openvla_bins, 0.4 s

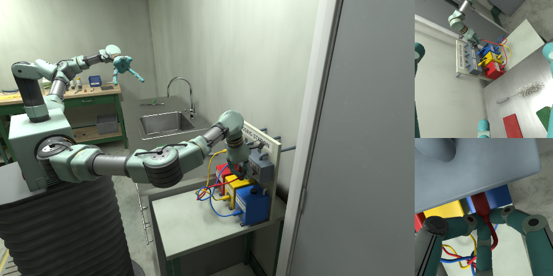R 142 144 892, 27 82 50, -43 57 -70, 0, tips 0 -7 143, 13 6 144, -3 2 143. L -398 -325 1172, 58 64 -51, -80 58 -18, 142, tips 0 82 147, 71 -41 147, -71 -41 147. Base. Camera 1580, -2 -91 -42

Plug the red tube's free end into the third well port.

127 125 125 128 128 128 44 128 96 147 162 148 158 87 152 162 128 128 128 128 128 128 255 128 128 128 128 128 128 128 128 128 128 128 128
